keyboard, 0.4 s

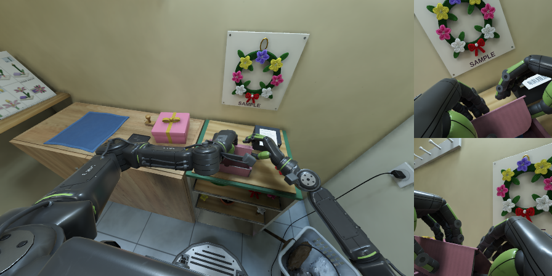R 160 422 371, -77 46 44, 2 -68 74, 27, tips 15 25 124, 21 66 125, 4 66 125, -13 67 122, -28 68 110. L 104 413 354, 36 88 30, -21 39 -90, 31, tips 16 -23 124, 21 -67 125, 4 -70 125, -13 -71 121, -27 -67 109. Base. Camera 1345, 0 71 70, 100 0 0

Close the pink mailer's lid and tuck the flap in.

R> d19 r3 s4 k1 q3 l4 x3 L> x15
